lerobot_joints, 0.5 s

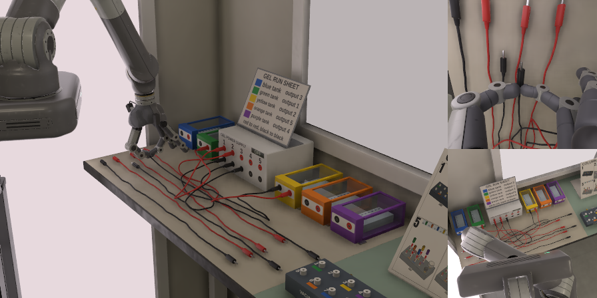R joints -76 59 -20 104 39 26 -13, 332 446 819, 4 2 -100, 87 49 4, 0, tips 0 -16 157, 30 102 173, 0 6 160, -30 109 169. Torso joints 889. Base. Camera 293 -1493 1590, 13 92 -36, 99 -14 -1
{"j1.pos": -75.7, "j2.pos": 59.2, "j3.pos": -19.8, "j4.pos": 104.2, "j5.pos": 39.0, "j6.pos": 25.6, "j7.pos": -13.3, "grip.pos": 0, "thumb_x.pos": 0.0, "thumb_y.pos": -15.6, "thumb_z.pos": 157.4, "index_x.pos": 30.3, "index_y.pos": 102.0, "index_z.pos": 172.7, "middle_x.pos": 0.0, "middle_y.pos": 6.2, "middle_z.pos": 159.9, "ring_x.pos": -30.3, "ring_y.pos": 109.5, "ring_z.pos": 169.3, "t1.pos": 888.7, "forward.pos": 0.0, "left.pos": 0.0, "turn_left.pos": 0.0}

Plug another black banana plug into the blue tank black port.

{"j1.pos": -81.4, "j2.pos": 57.9, "j3.pos": -24.9, "j4.pos": 105.1, "j5.pos": 38.0, "j6.pos": 31.2, "j7.pos": -5.4, "grip.pos": 0, "thumb_x.pos": 0.0, "thumb_y.pos": -12.8, "thumb_z.pos": 156.0, "index_x.pos": 30.3, "index_y.pos": 101.9, "index_z.pos": 172.5, "middle_x.pos": 0.0, "middle_y.pos": 2.1, "middle_z.pos": 157.6, "ring_x.pos": -30.3, "ring_y.pos": 112.5, "ring_z.pos": 167.3, "t1.pos": 888.8, "forward.pos": 0.1, "left.pos": 0.0, "turn_left.pos": 0.0}
